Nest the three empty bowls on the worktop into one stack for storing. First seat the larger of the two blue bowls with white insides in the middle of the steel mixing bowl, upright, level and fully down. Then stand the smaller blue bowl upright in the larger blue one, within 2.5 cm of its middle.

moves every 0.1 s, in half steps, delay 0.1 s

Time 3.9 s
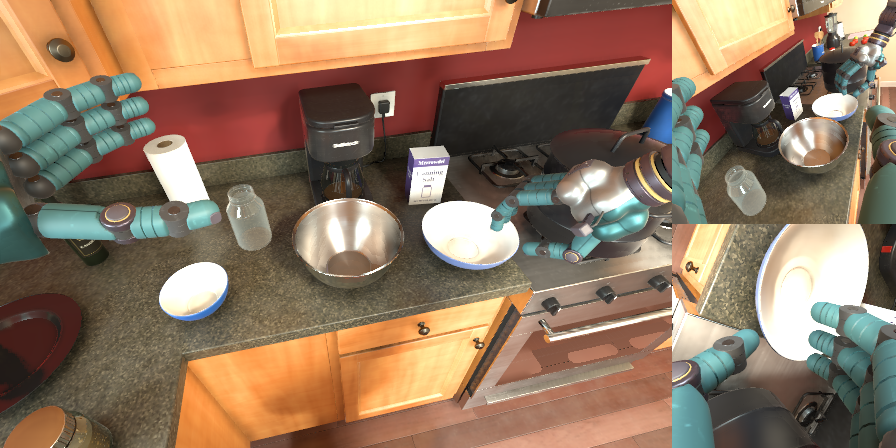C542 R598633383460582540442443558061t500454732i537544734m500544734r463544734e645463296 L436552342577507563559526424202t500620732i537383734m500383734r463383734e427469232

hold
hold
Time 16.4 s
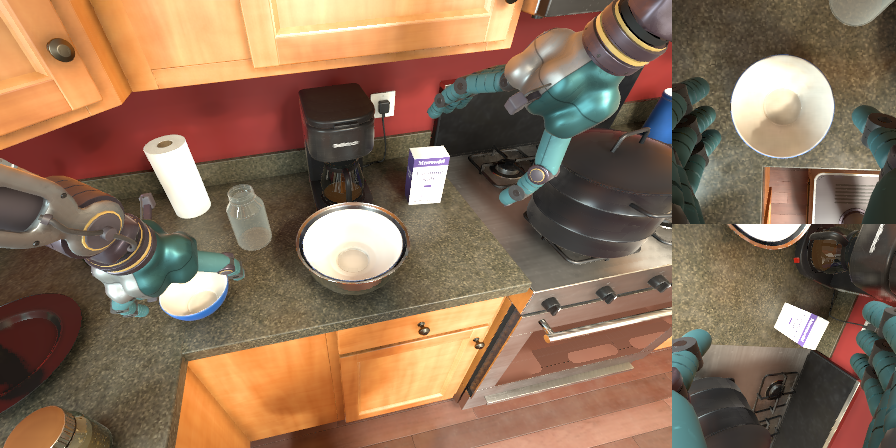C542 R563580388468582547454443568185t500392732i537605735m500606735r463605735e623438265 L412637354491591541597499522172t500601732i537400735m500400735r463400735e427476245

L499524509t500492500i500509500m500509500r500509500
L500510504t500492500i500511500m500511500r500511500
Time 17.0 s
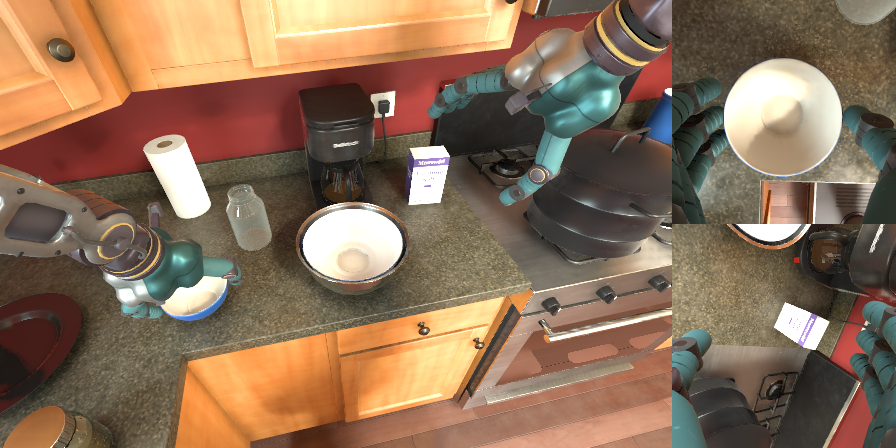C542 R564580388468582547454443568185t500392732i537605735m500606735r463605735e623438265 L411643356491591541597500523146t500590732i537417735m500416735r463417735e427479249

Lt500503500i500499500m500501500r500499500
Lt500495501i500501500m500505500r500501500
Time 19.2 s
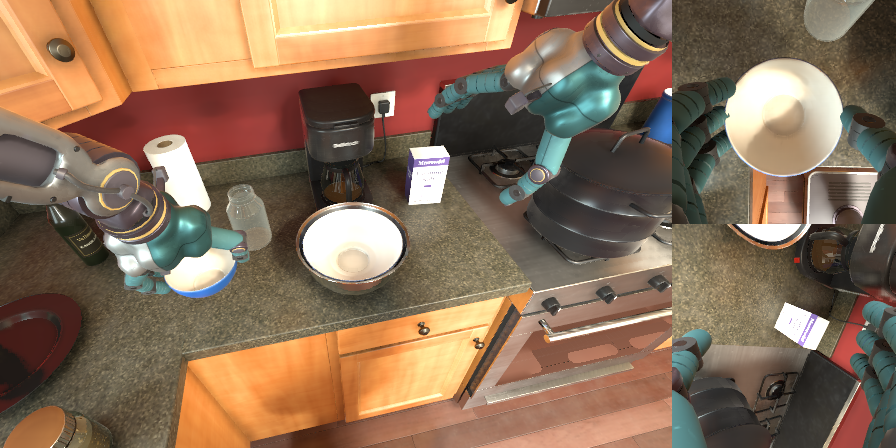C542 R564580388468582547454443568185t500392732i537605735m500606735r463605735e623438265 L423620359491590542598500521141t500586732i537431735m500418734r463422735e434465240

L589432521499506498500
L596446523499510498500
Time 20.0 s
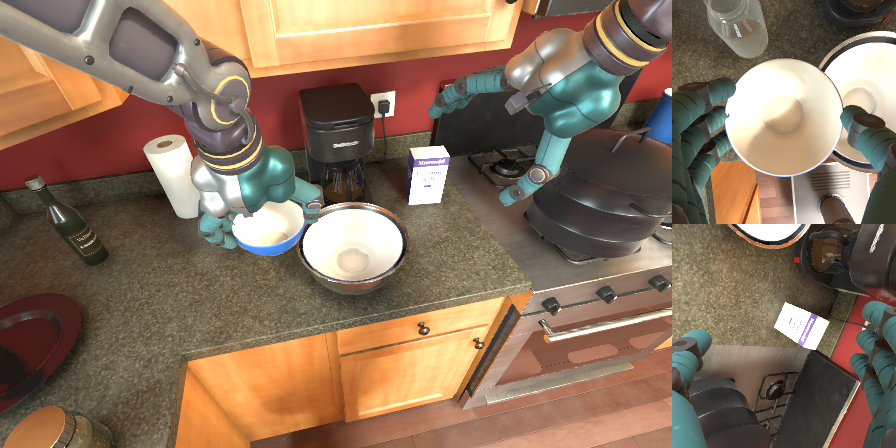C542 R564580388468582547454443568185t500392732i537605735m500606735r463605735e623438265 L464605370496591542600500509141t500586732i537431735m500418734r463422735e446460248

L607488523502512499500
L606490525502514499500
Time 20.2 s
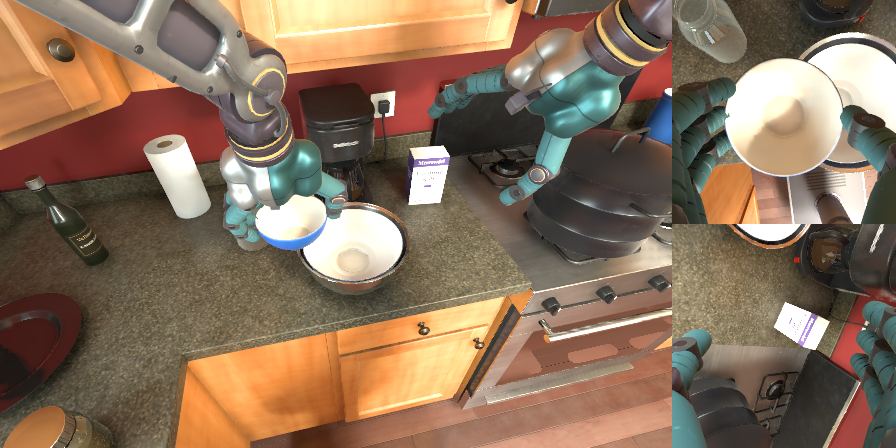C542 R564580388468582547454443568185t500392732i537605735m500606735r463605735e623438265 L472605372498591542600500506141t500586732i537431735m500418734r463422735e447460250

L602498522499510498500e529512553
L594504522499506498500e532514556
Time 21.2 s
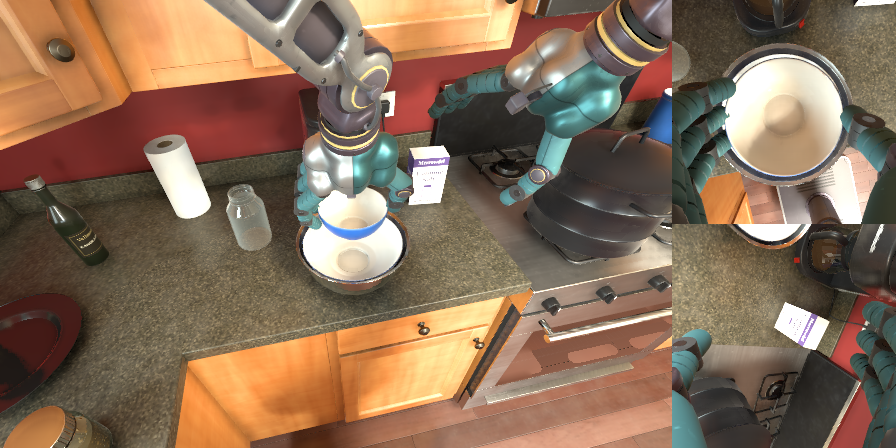C542 R564580388468582547454443568185t500392732i537605735m500606735r463605735e623438265 L501607379501591542600500497141t500586732i537431735m500418734r463422735e456462264

L499496498
L499496498
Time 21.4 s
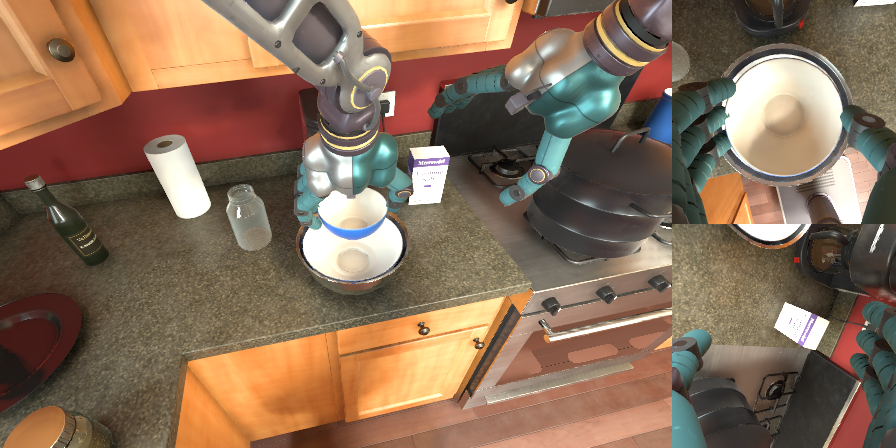C542 R564580388468582547454443568185t500392732i537605735m500606735r463605735e623438265 L501607379501591542600500497141t500586732i537431735m500418734r463422735e456462264

L499496498
hold
hold
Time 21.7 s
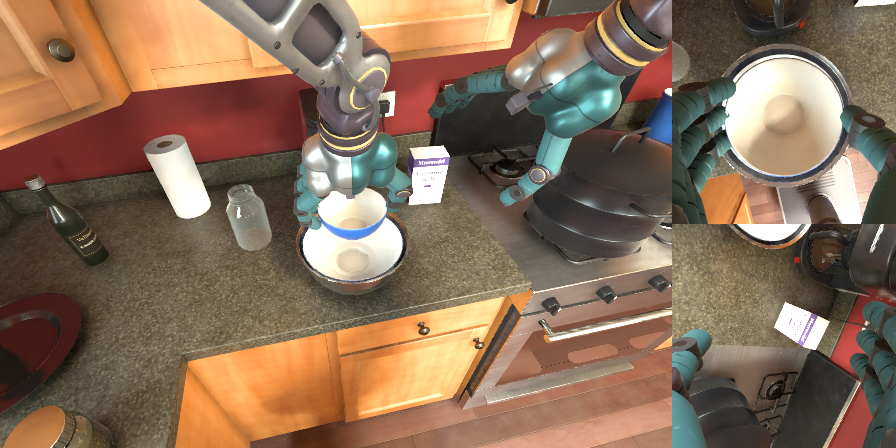C542 R564580388468582547454443568185t500392732i537605735m500606735r463605735e623438265 L500607379501591542600500497141t500586732i537431735m500418734r463422735e456463264

hold
L499516492
L497540488
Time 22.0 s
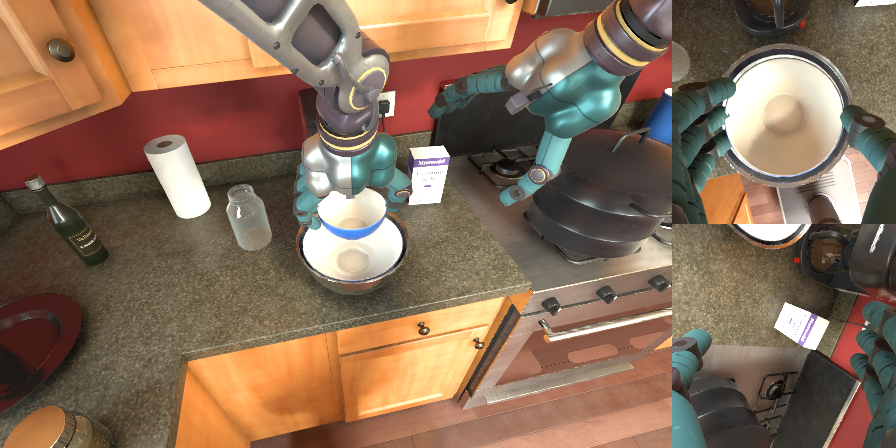C542 R564580388468582547454443568185t500392732i537605735m500606735r463605735e623438265 L500607379501591542600500497141t500586732i537431735m500418734r463422735e456463264

L497560488
L498566490
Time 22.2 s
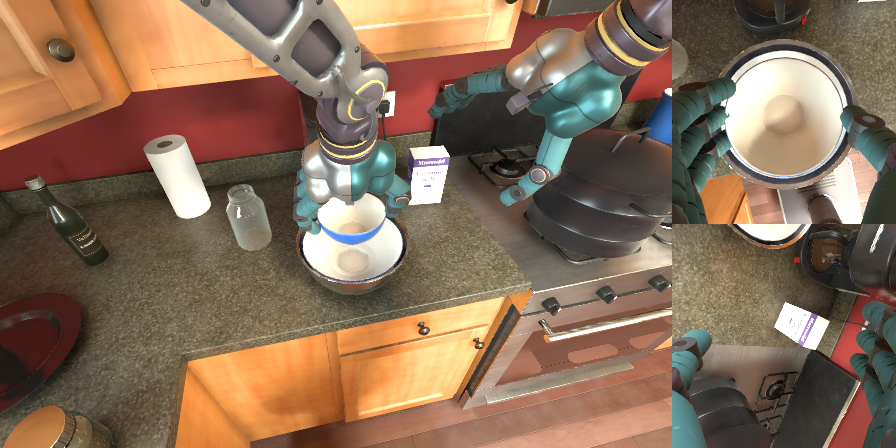C542 R564580388468582547454443568185t500392732i537605735m500606735r463605735e623438265 L500613378502591542600500497141t500586732i537431735m500418734r463422735e456465267

L501564491
L501556493
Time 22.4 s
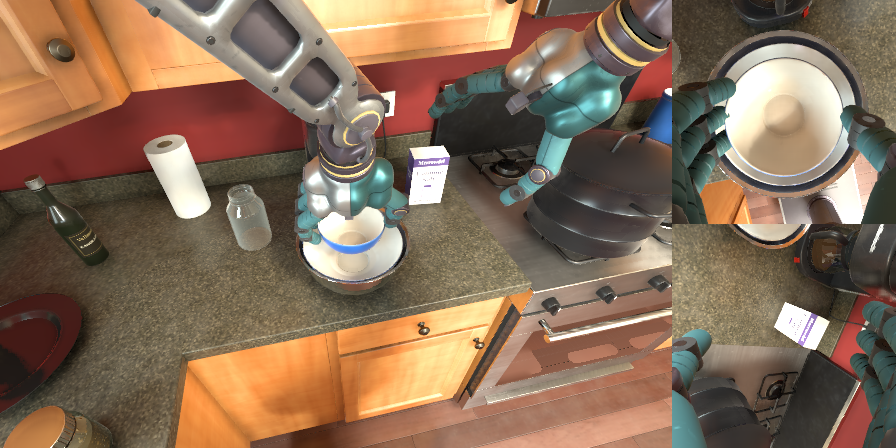C542 R564580388468582547454443568185t500392732i537605735m500606735r463605735e623438265 L499621378502591542600499497141t500586732i537431735m500418734r463422735e456468271

L500538496
L500524496
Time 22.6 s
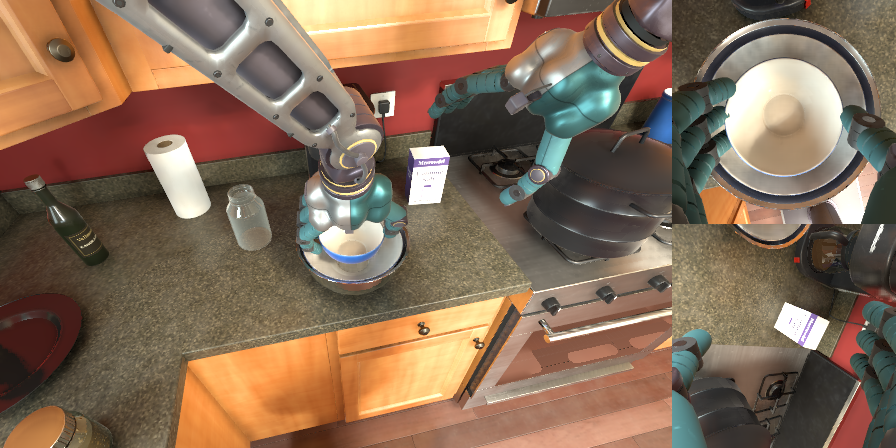C542 R564580388468582547454443568185t500392732i537605735m500606735r463605735e623438265 L500626378502591542600499497141t500586732i537431735m500418734r463422735e457469273

L500516496
L502514495
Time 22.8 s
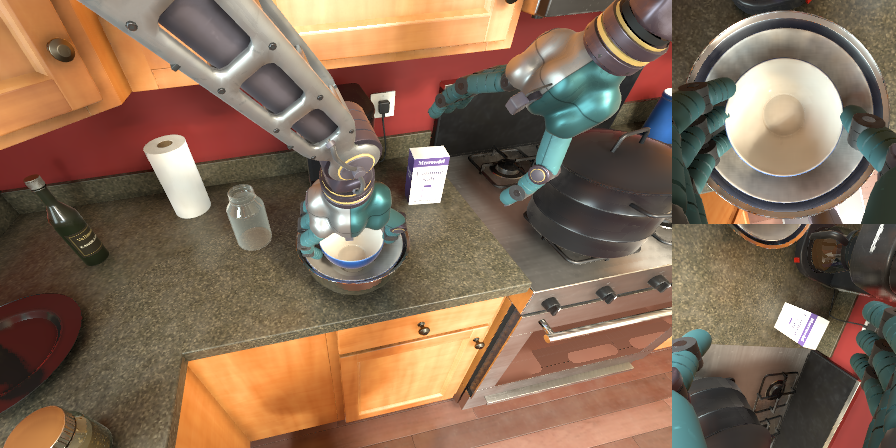C542 R564580388468582547454443568185t500392732i537605735m500606735r463605735e623438265 L500630377502591542600499497141t500586732i537431735m500418734r463422735e457471275

L498508496
hold
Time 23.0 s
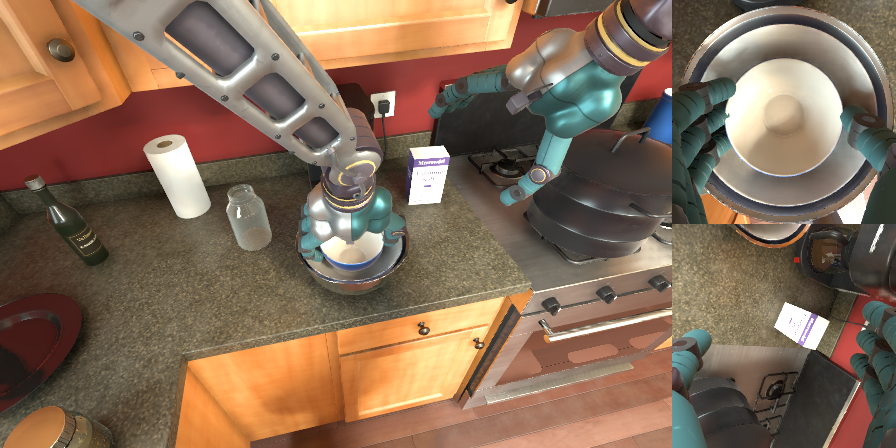C542 R564580388468582547454443568185t500392732i537605735m500606735r463605735e623438265 L500631377501591542600500497140t500586732i537431735m500418734r463422735e457472276

hold
hold
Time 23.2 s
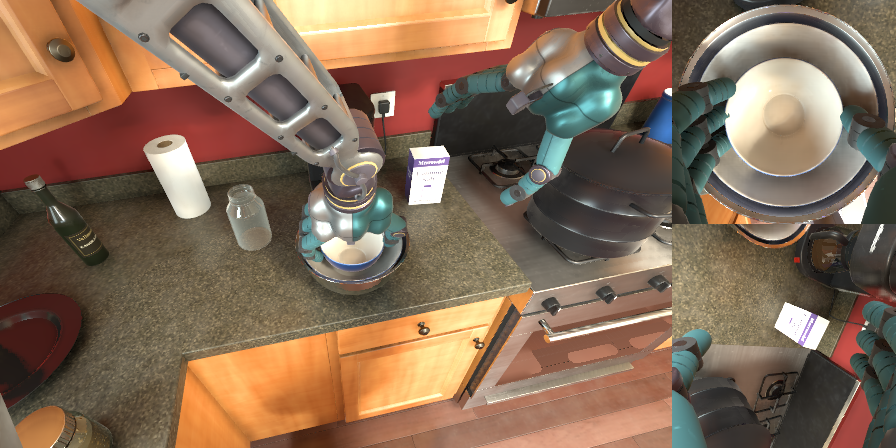C542 R564580388468582547454443568185t500392732i537605735m500606735r463605735e623438265 L500631377501591542600501497140t500586732i537431735m500418734r463422735e457472276

L498500496t500488500i500502500m500510500r500508500
L498496496t500499500i500500501m500500501r500500501
L498486490t500501500i500499500m500499500r500499500
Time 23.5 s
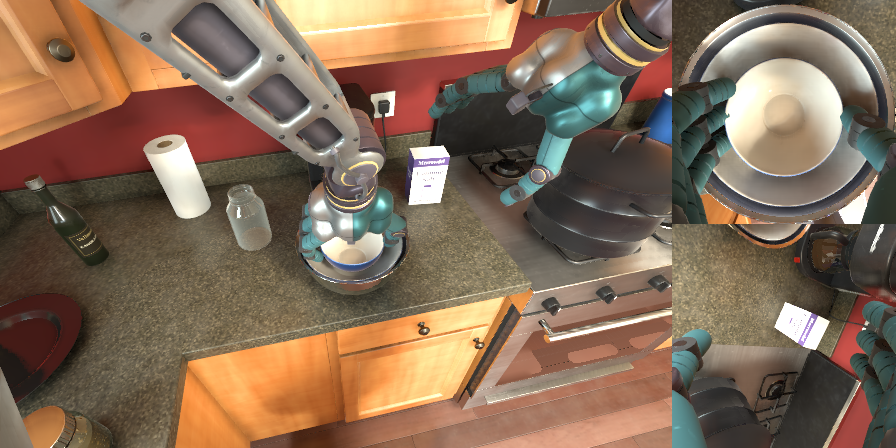C542 R564580388468582547454443568185t500392732i537605735m500606735r463605735e623438265 L500631377500591542600501497141t500587732i537431735m500418734r463422735e458472276

L498472484
L498458479r500499499
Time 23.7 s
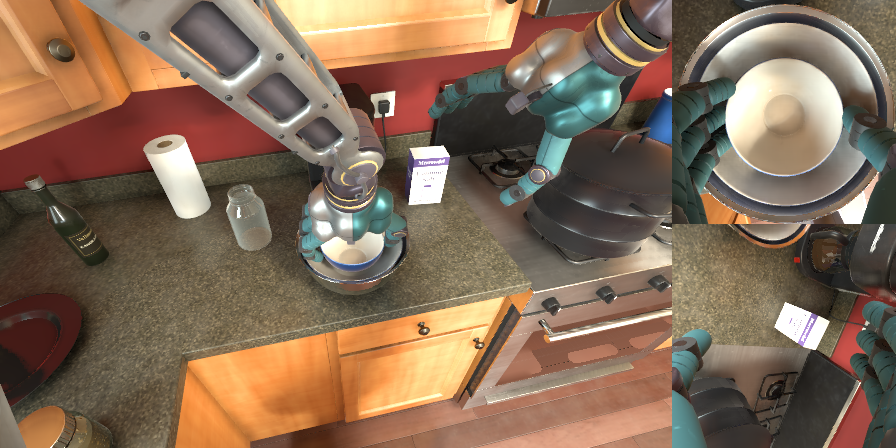C542 R564581388468582547454443568185t500392732i537605735m500606735r463605735e623438265 L500630377501591542600500497145t500589732i537431735m500416735r463422735e457470274

L500450474i500499500m500501500r500499500
L501432467500500500500t500504500i500489500m500494500r500493500
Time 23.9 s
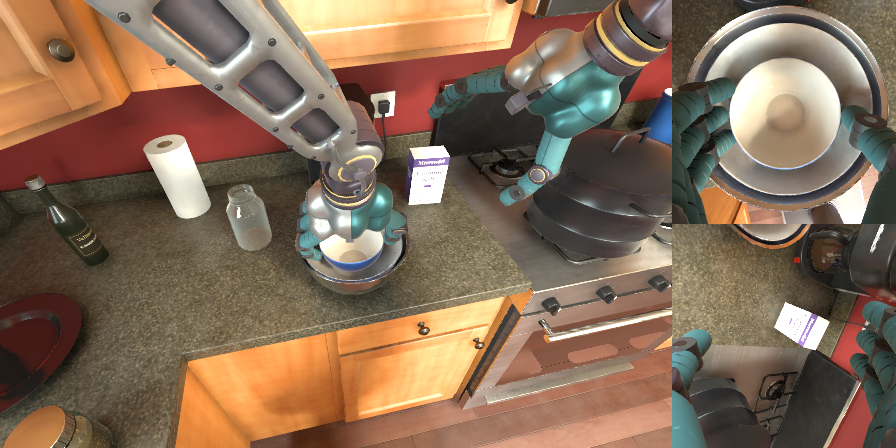C542 R564580388468582547454443568185t500392732i537605735m500606735r463605735e623438265 L499627375501591542600500497144t500588732i537430735m500416735r463422735e457468272

L500414459t500499500i500488500m500497500r500497500
L499406446504500500500t500504500i500484500m500492500r500493500
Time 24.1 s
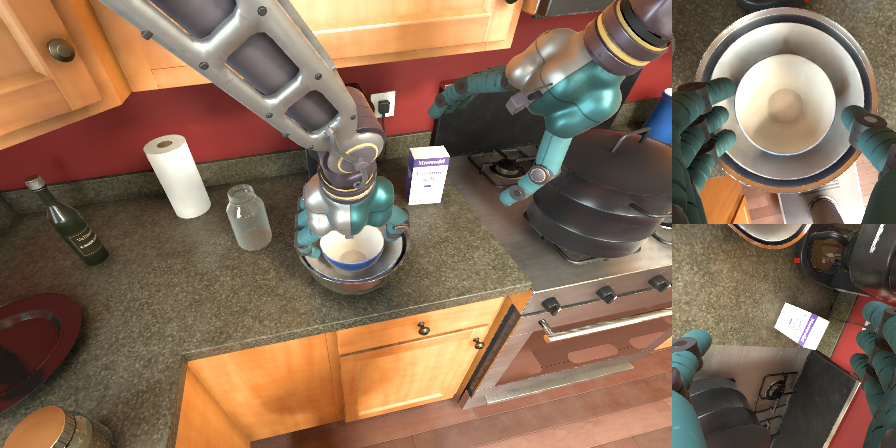C542 R564580388468582547454443568185t500392732i537605735m500606735r463605735e623438265 L499618371501590543600500497147t500589732i537425735m500414735r463418735e458460262

L500406437510498498500t500499500i500493500m500498500r500498500
L500410433514498498500t500505500i500491500m500493500r500493500
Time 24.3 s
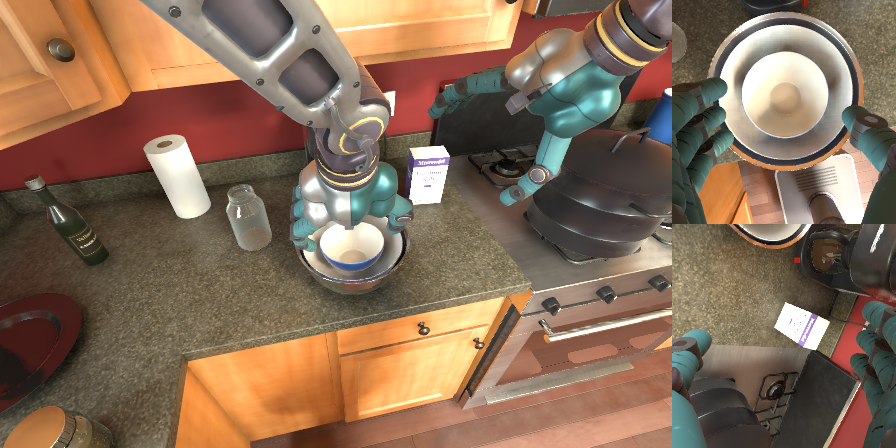C542 R564580388468582547454443568185t500392732i537605735m500606735r463605735e623438265 L499608365501589546600500498151t500590732i537416735m500411735r463416735e459453251

L499418435517500499500t500501500i500498500m500498500r500498500
L499438446515500500500t500507500i500493500m500493500r500493500
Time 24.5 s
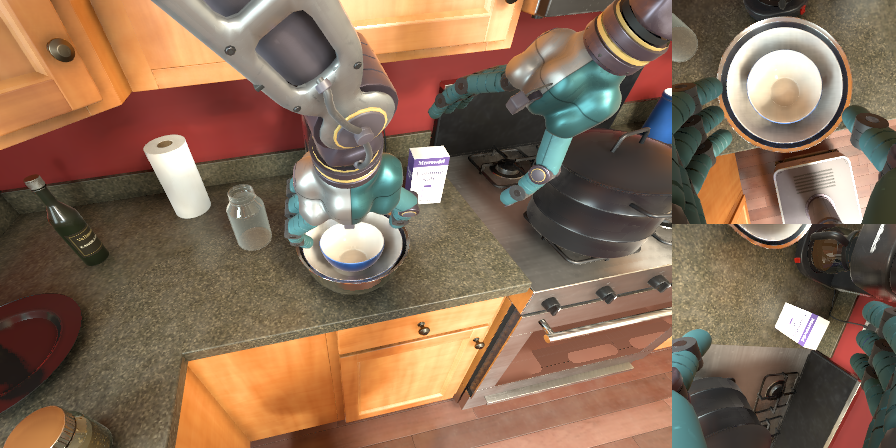C542 R564580388468582547454443568185t500392732i537605735m500606735r463605735e623438266 L499598358501586552600500498154t500591732i537413735m500408735r463413735e461446239

L499458461511500500500t500512500i500490500m500490500r500489500
L500478478504500498500t500513500i500484500m500487500r500484500
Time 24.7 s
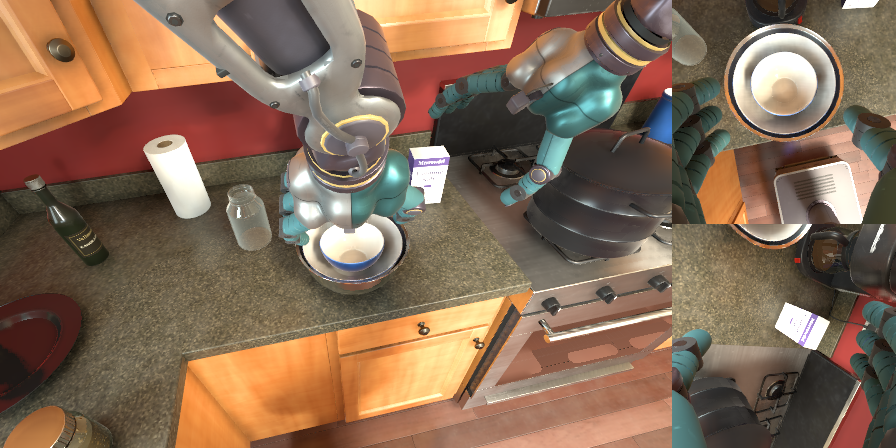C542 R564580387468582547454443568185t500392732i537605735m500606735r463605735e623438266 L499592353501582557600500498159t500593732i537410735m500406735r463410735e463443231

Lt500516500i500482500m500490501r500482500
Lt500517500i500484500m500490501r500485500
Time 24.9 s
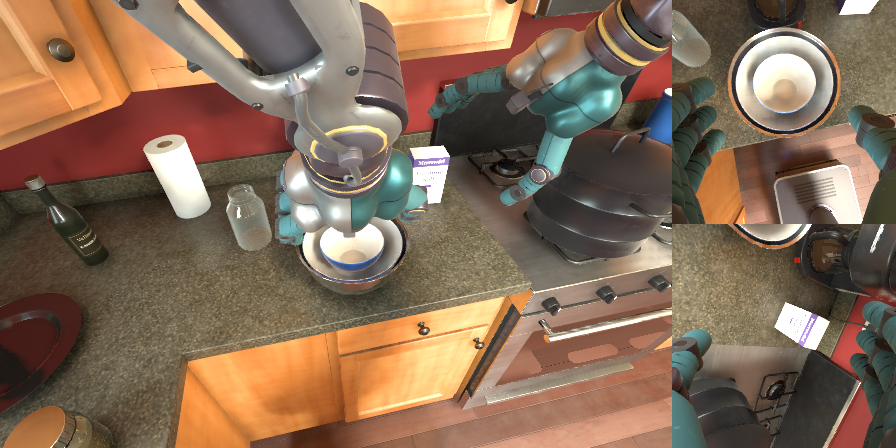C542 R564580388468582547454443568185t500392732i537605735m500606735r463605735e622438266 L499590352501582558600499498177t500602732i537400735m500397735r463400735e463442230

Lt500510500i500490500m500491500
Lt500506499i500496499
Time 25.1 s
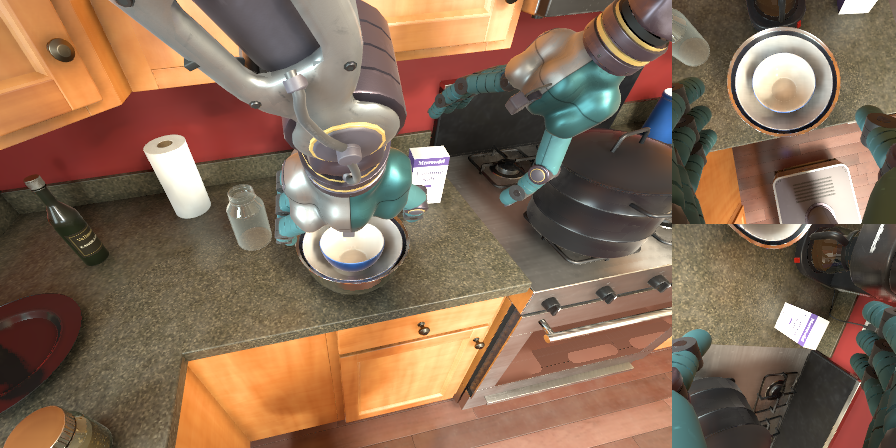C542 R564580388468582547454443568185t500392732i537605735m500606735r463605735e623438266 L499591352502582557600499498194t500613732i537389735m500391736r463389735e463442230

Lm500498499r500499500
hold
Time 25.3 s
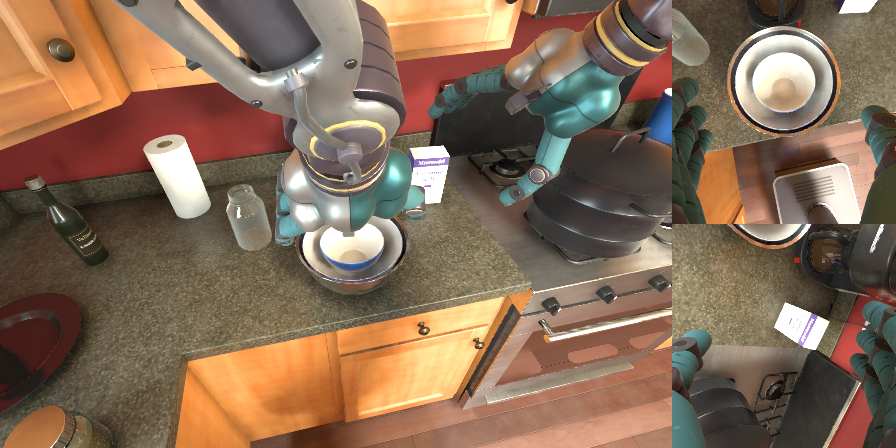C542 R564580388468582547454443568185t500392732i537605735m500606735r463605735e623438266 L499591352502582557600499498199t500614732i537387735m500387735r463387735e463442230

hold
Lt500501500
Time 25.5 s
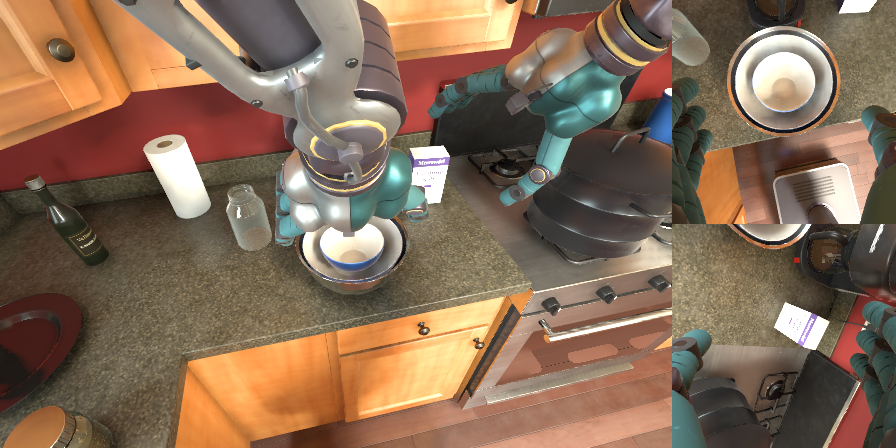C542 R564580388468582547454443568185t500392732i537605735m500606735r463605735e623438266 L499591352502582557600499498200t500615732i537387734m500387735r463387735e463442230

hold
hold
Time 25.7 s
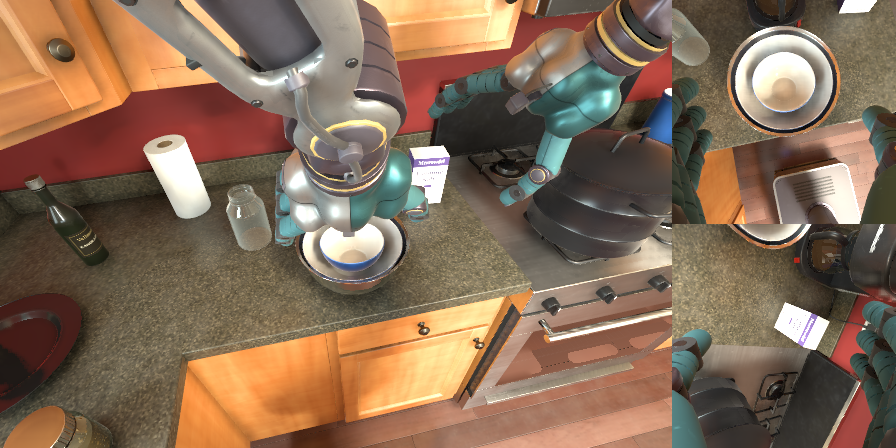C542 R564580388468582547454443568185t500392732i537605735m500606735r463605735e623438266 L499591352502582557600499498201t500616731i537387734m500387735r463387735e463442230

hold
hold
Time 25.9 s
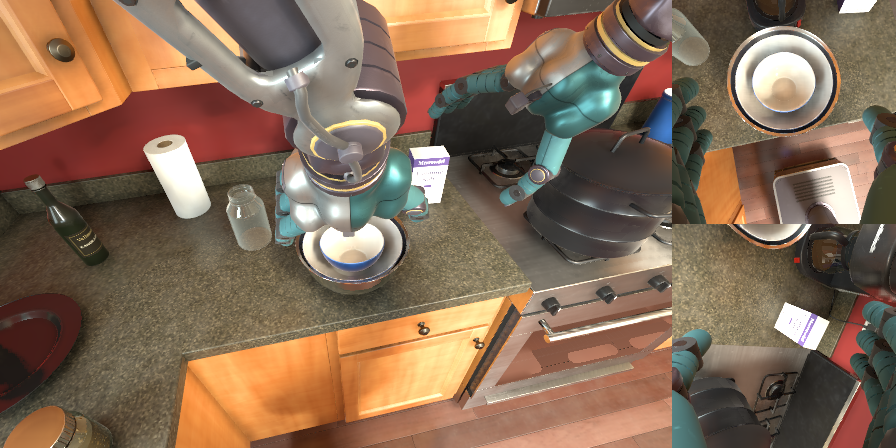C542 R564580388468582547454443568185t500392732i537605735m500606735r463605735e623438266 L499591352502582557600499498201t500616732i537387734m500387735r463387735e463442230

hold
hold
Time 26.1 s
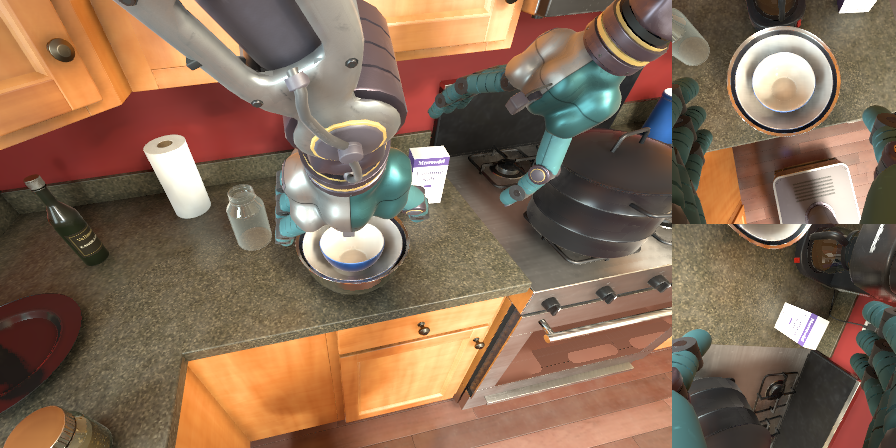C542 R564580388468582547454443568185t500392732i537605735m500606735r463605735e623438266 L499591352502582557600499498201t500616732i537387734m500387735r463387735e463442230

hold
hold
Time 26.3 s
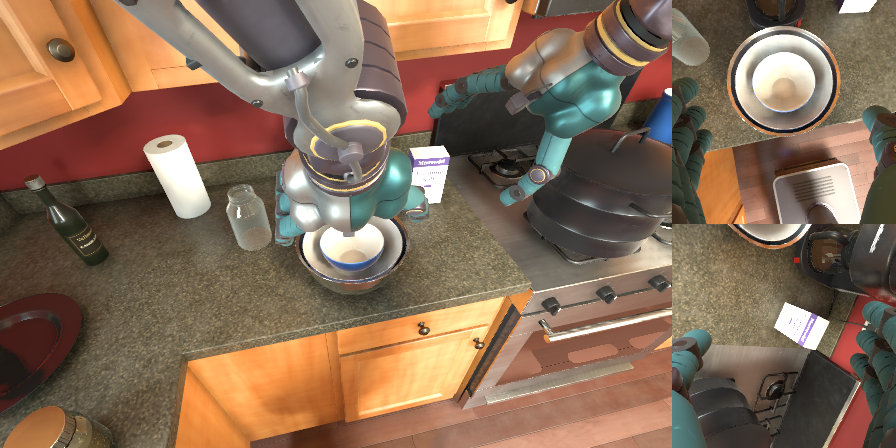C542 R564580388468582547454443568185t500392732i537605735m500606735r463605735e623438266 L499591352502582557600499498201t500616732i537387734m500387735r463387735e463442230

done
